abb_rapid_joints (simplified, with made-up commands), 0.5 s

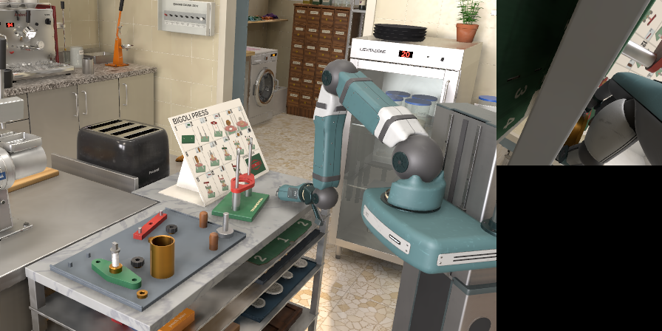R joints 77 60 125 -81 -79, 156 -533 12, -40 -86 -31, 91 -42 1, 30, tips 15 15 124, 15 76 126, 6 44 74. Torso joints 708. Base. Camera 754 991 670, -26 -91 -33, -96 26 6
MoveAbsJ [76.6,60.1,124.8,-80.7,-78.6], v10, fine, tool0;
g_MoveTo 30.1;
Set_thumb [15.1,15.0,124.4];
Set_index [15.3,76.5,125.7];
Set_middle [6.1,43.6,74.2];
Set_torso [708.1];
Set_base [0.0,0.0,0.0];

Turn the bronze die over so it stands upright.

g_MoveTo 11.9;
Set_thumb [16.4,35.8,120.4];
Set_index [17.2,55.1,120.5];
Set_middle [6.1,43.6,70.0];
